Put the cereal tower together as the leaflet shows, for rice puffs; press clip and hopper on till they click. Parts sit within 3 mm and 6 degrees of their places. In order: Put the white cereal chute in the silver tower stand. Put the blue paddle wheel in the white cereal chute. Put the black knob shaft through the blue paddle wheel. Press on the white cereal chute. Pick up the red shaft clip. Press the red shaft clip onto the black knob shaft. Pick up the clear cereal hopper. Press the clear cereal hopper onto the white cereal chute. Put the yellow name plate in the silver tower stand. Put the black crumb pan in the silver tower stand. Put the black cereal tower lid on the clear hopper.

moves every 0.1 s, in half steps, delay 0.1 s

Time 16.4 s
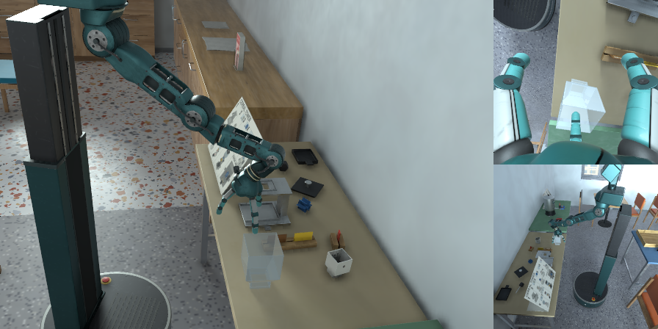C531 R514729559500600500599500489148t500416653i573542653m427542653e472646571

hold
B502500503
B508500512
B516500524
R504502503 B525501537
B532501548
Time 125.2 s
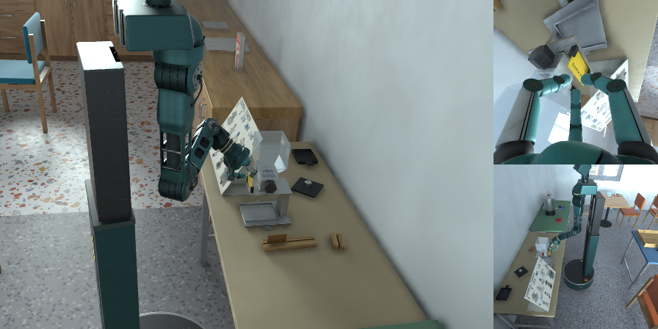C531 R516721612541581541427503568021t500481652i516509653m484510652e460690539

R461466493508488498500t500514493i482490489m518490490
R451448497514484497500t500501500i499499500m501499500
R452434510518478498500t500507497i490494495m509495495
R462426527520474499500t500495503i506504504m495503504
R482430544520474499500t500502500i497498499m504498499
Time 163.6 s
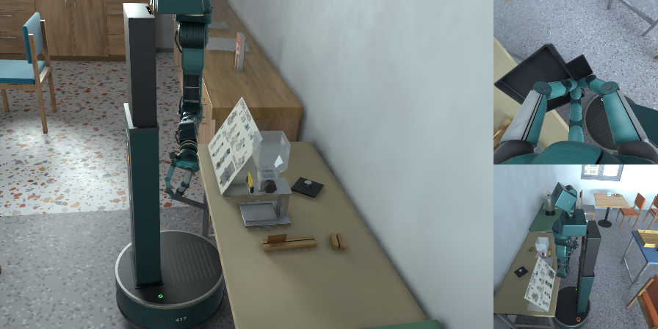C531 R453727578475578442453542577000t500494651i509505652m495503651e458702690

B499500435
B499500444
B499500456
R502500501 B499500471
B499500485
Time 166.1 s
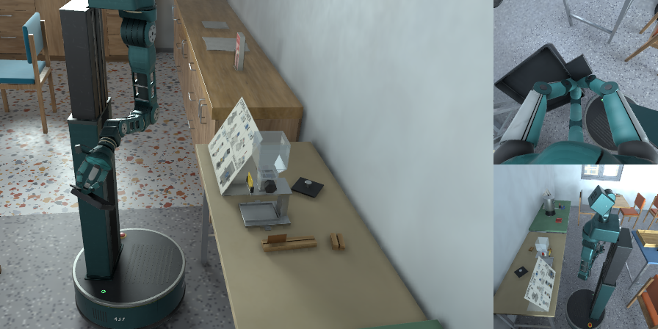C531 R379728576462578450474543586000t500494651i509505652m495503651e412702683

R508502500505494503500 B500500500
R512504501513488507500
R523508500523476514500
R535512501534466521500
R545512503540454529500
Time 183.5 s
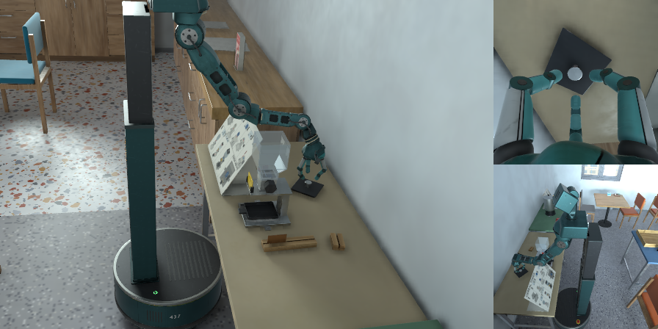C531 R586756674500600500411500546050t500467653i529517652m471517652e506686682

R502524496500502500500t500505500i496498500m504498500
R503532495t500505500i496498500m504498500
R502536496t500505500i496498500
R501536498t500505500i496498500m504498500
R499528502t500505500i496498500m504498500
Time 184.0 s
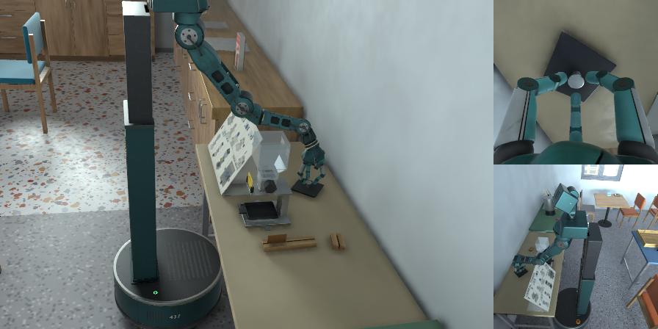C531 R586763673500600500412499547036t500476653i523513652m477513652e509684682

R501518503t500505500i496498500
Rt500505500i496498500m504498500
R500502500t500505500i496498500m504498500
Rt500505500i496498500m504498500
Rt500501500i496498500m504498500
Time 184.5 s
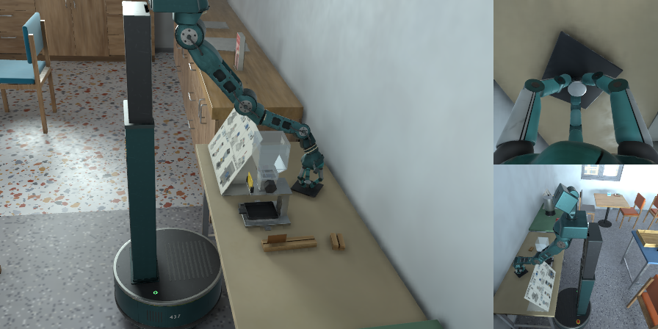C531 R587767674500600500412500547022t500483653i518510652m482510652e511682682

Rt500502499i499499499m501499499
Rt500510495i489494494m510494494
Rt500518491i480488488m520489488
R500490500t500521488i474485483m525485484e500492500
R500476500e500478500
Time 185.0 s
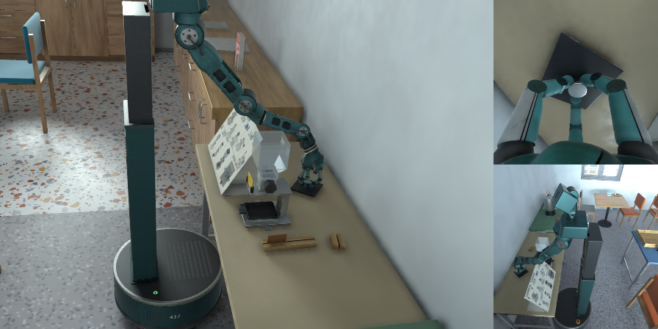C531 R586767673500600500412500547017t500486652i516509652m484509651e511682682

R500460500m524486484e497466501
R500448500e493464501
R500446500e493464501
R500454500e496462500
R498460499e500460500
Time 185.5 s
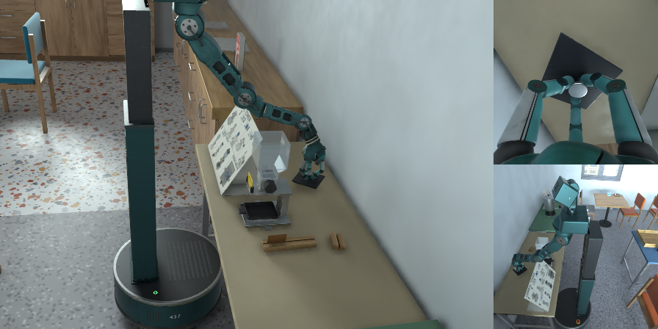C531 R587757673500600500412500547016t500487651i515509652m485509651e510674682

R500460500e500458500
R500458500e500458500
R500458500e500458500
R500460500e500458500
R500470500e506454501
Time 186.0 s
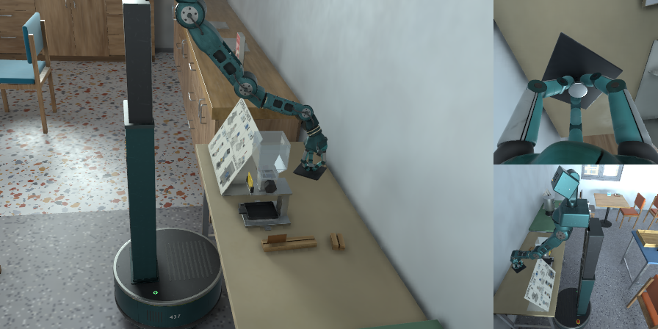C531 R587745673500600500412500547016t500487651i515509652m485509651e510664682

R500484500e509464500
Re504482500
hold
hold
hold
R496488495500502500500
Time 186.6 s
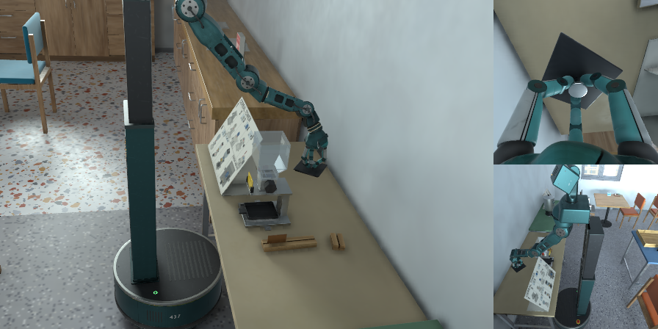C531 R587742673500600500412500547016t500487651i515509652m485509651e511657682

R491474491500506500500
R481452479501510498500
R473432473499514497500
R464414466499518497500
R460402459500522500500t500518490i474486483m525487484
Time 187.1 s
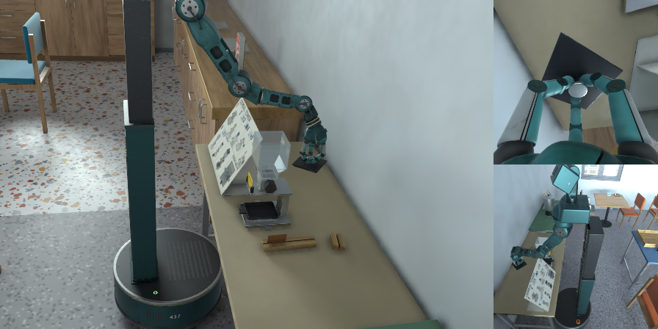C531 R583733670501600500415501552016t500487651i515509652m485509651e503663681

R459398457500522500500
R461398458500522500500i474486483m525487484
R459398457500522500500i474486483m525487484
R461396458500522500500i474486483m525487484
R459396457498522499500i474486483m525487484
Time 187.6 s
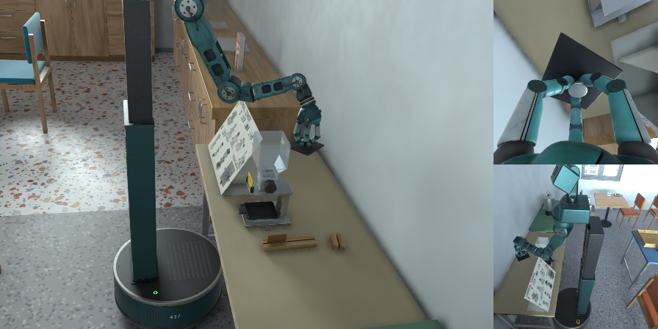C531 R573707659503600500426503568016t500487651i515509652m485509651e495668678

R460396455498524499500i474486483m525487484
R460398455500524500500i474486483m525487484
R459402452500524500500i474486483m525487484
R451414446500528500500i474486483m525487484
R444432438500532500500i474486482m525488484
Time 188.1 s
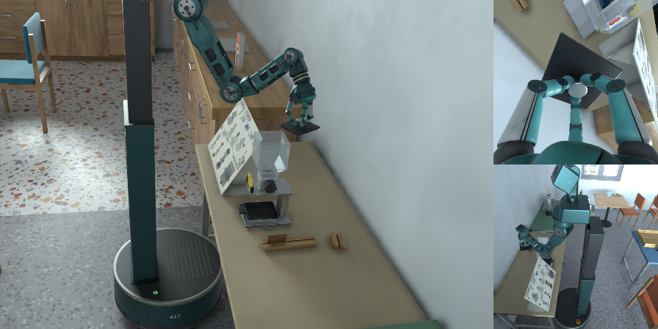C531 R562681648505600498442504581016t500487651i515509652m485509651e498665673

R435458429499536497500i474486482m525488484
R431484424499540497500i474487482m525488484
R434508431499538497500i474487483m525488484
R445520441498532499500i474487483m525488484
R463524459498520499500i474487483m525488484
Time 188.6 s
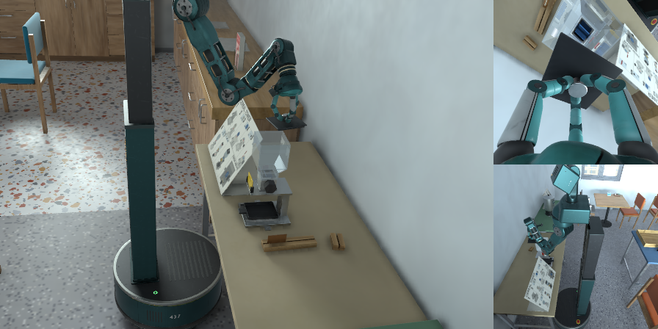C531 R546673630508600497470506595016t500487651i515509652m485509651e496665665

R479518476500512500500i474487483m525488484
R491510491i474487483m525488484
R497504496499502502500i474487483m525488484
R500500500i474487483m525488484
Ri474487482m525488484
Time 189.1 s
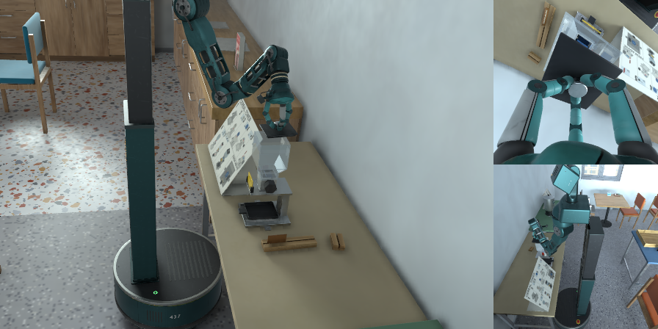C531 R540677624507600496481506598016t500487651i515509652m485509651e492667664

Ri474487482m525488484
Ri474487482m526488484
R497500496i474487483m526488484
R491502491i474487482m526488483
R484504483500502500500i473487482m526488483
R478506477502502501500i473487482m526488483
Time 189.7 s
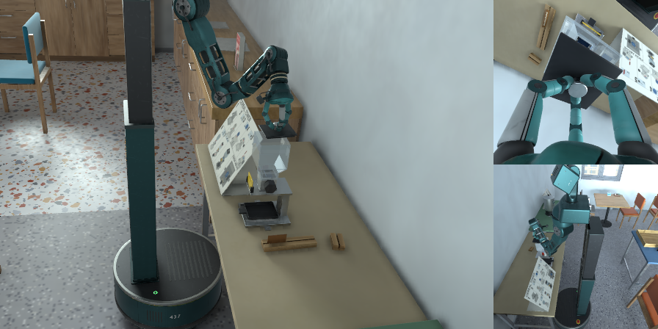C531 R540677623507600495481506598016t500487651i515509652m485509651e491668664

R479508480i473487482m526488483
R489510490i473487482m526488483
R496510498i473487482m526488483
R499510502i473487482m526488483
R498508504i473487482m526488483
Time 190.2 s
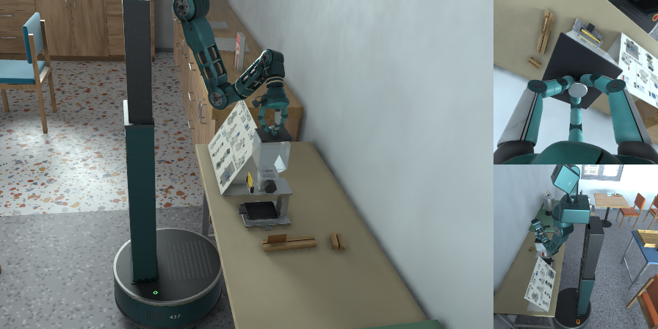C531 R536679619506600496482505598016t500487651i515509652m485509651e488669663

R495504504i473487482m526488483
R493500505i473487482m526488483
R494500504502502501500i473487482m526488483
R497504501503502504500i473487482m526488483
R500508500505500507500i473487482m526488483
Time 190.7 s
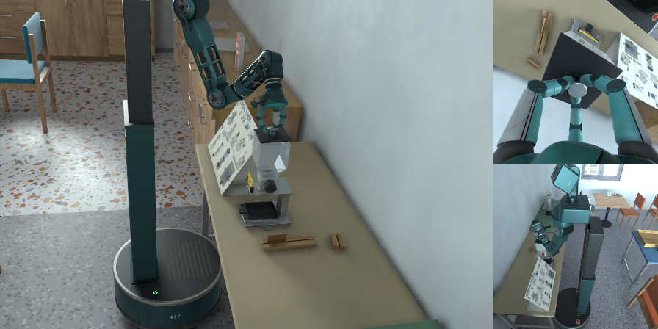C531 R535680620506600497482504598016t500487651i515509652m485509651e487669663

R503510499506500510500i473488482m526489483
R504508497506500510500i473488482m526489483
R505506496i473488482m526489483
R504504497i473488482m526489483
R503502499500500500500t500517490i473488482m526489483
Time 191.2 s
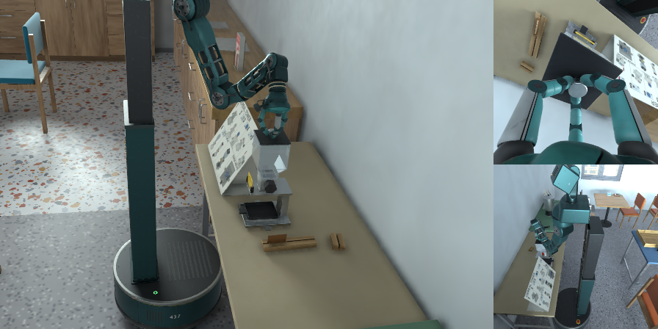C531 R536683620499600501482499598015t500487651i515509651m485509651e489668662

Ri473488482m526489484
Ri473488482m526489484
Ri473488482m526489484
Ri473488482m526489484
Rt500509495i485493492m514494493
R500498500t500499500i499500500m501500500
Ri501500500m499500500
R500498500t500499500i501501500m499501500
R500498500t500499499i501501499m499501499
Rt500498499i502501499m498501499
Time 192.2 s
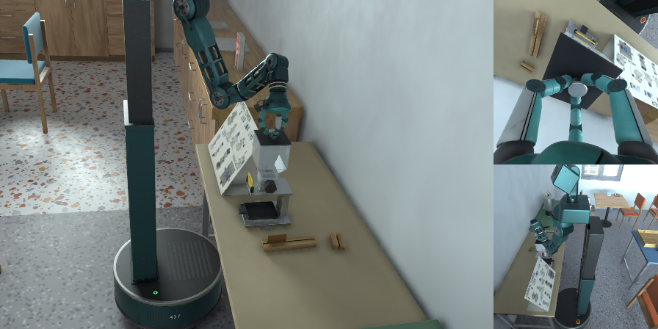C531 R536683620499600501482499598020t500485652i517510652m483510652e490668662

Rt500488500i508504500m492505500
Rt500488501i509505501m489506501
Ri506503501m493504501
Ri502501501m498501501
Rm501499500
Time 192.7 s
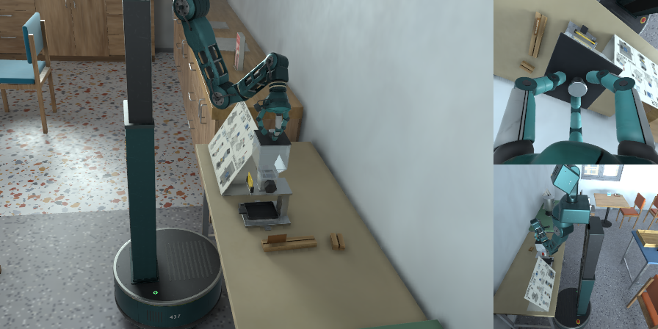C531 R536682620499600501482499598042t500472652i525515652m474515652e490668662

R500496500m502499500
R500488500
R500476500
R500464500
R500462500
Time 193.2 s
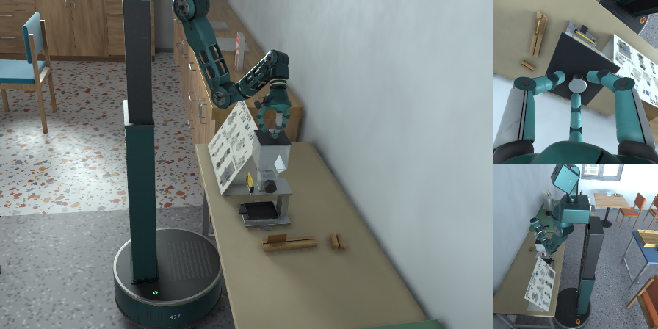C531 R536679620500600501482499598041t500472652i525515653m475514652e491667661

R500470500
R500482500
hold
hold
hold
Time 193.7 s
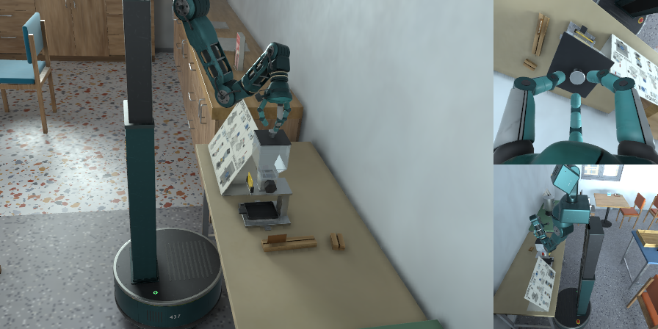C531 R536673620499600501482499598041t500472652i525515653m475514652e495664659

R499494502498498499500t500494500i504503499m495503500
R499488502495498497500t500488500i509505499m490506500
R499476502489498495500t500486500i512507500m488507500
R499464502486496493500
R499452502484494492500
R500448500482494491500
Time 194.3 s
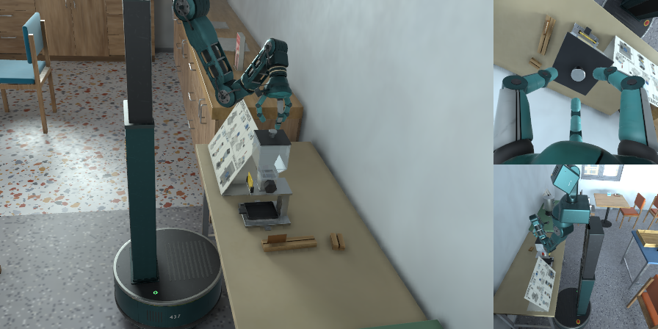C531 R536669620503600494480506598068t500457652i536521653m464521652e495664660

R500450500484496492500
R500458500485498495500
R500470500490500497500
R499480502495500497500
hold
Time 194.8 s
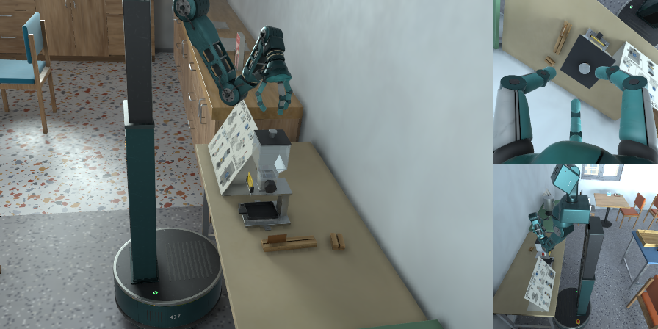C531 R536657619510598481478521595071t500456652i538522653m462522652e499663661

R500498500
hold
hold
hold
hold
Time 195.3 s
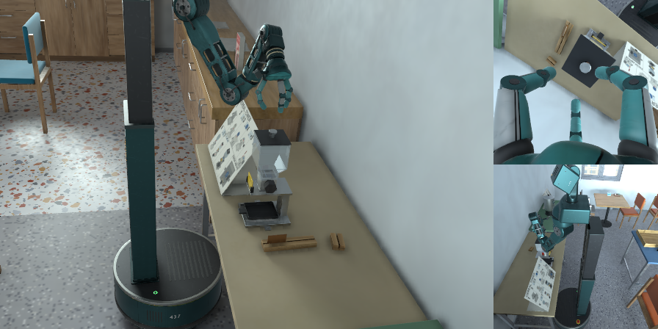C531 R536656619510597480478522595071t500456652i538522653m462522652e499662661

hold
hold
hold
hold
hold
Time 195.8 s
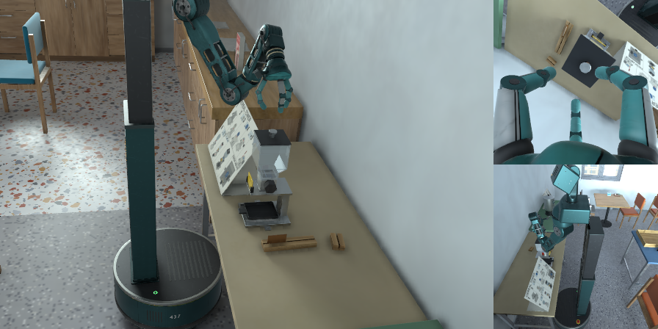C531 R536656619510597480478522595071t500456652i538522653m462522652e499662661

done
